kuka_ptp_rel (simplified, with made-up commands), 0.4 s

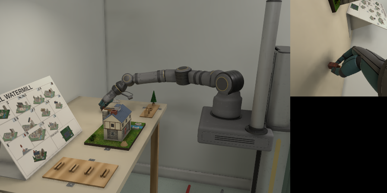R joints 38 92 78 43 -53 36 -91, 732 -87 25, 55 -25 -80, 41 91 0, 3, tips 13 27 104, 13 50 105, 5 37 61. Torso joints 573. Base. Camera 116 1315 566, 24 -92 -30, -97 -26 1

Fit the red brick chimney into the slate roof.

PTP_REL {A1 3.64, A2 -9.12, A3 -6.63, A4 13.12, A5 -2.81, A6 -5.73, A7 16.54}
GRIP(0.0)
SET_middle({middle_x 0.1, middle_y 0.1, middle_z -2.4})
